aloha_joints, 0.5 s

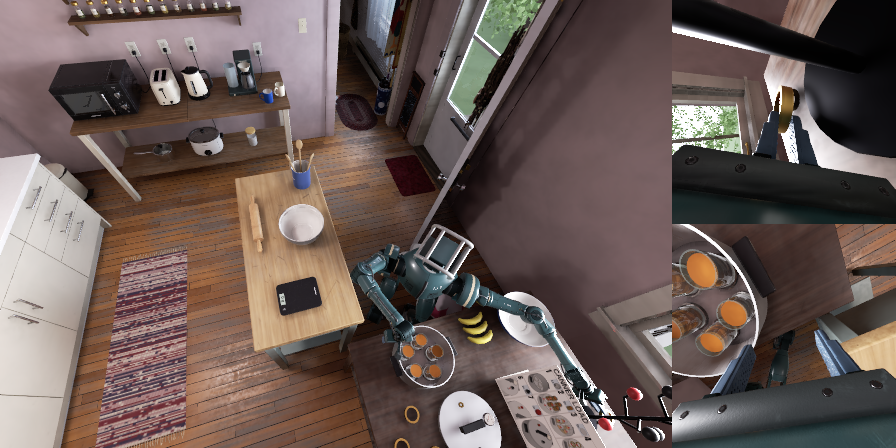R joints 132 19 -107 80 129 -97 32, 448 -70 216, -1 -1 -100, 42 -91 0, 76. L joints 58 95 -77 48 -121 21 142, 300 945 42, 37 82 -43, -19 -39 -90, 14. Torso joints 208. Base. Camera 818 -261 1565, -52 -18 -83, -40 92 4
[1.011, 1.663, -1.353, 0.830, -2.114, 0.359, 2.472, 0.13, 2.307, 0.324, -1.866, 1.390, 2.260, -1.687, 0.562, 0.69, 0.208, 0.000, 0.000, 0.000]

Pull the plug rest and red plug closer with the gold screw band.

[0.983, 1.815, -1.416, 1.021, -2.099, 0.341, 2.549, 0.06, 2.308, 0.324, -1.866, 1.390, 2.260, -1.686, 0.562, 0.69, 0.208, 0.000, 0.000, 0.000]
